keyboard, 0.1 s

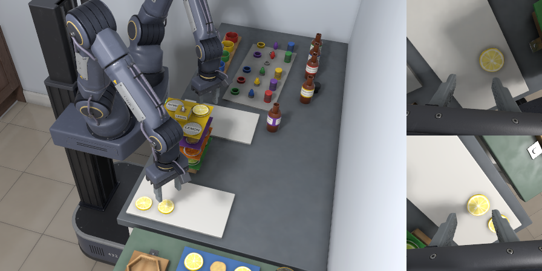R -83 946 741, -1 100 0, -77 -1 -64, 56. L 31 953 1137, 0 100 0, -79 0 -61, 57. Camera 1876, 1 70 72, 100 -2 0

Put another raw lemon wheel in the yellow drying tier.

R> a3 f10 e1
